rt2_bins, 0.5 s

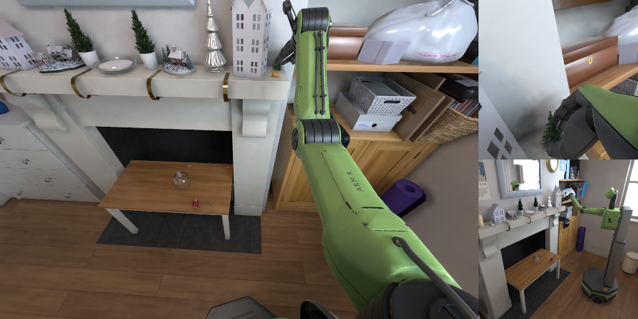R 783 -348 788, 63 33 -70, 46 -89 1, 24, tips 16 25 124, 24 63 126, 7 64 125, -10 43 56. Base. Head -14 45. Camera 129 -20 974, 69 -18 -70, -25 -97 0

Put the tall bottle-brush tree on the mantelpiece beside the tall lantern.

0 128 128 128 128 129 128 123 129 117 128 128 143 128 128 142 128 128 127 132 128 128 128 128 128
